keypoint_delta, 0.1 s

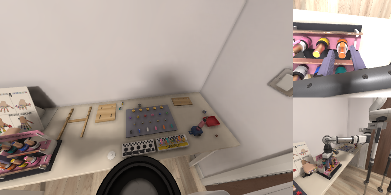R -669 531 103, 0 100 0, -89 0 -46, 36. Base. Head -10 45. Camera 631, 0 71 71, 100 0 0

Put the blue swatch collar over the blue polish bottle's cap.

R500441500 B500500500
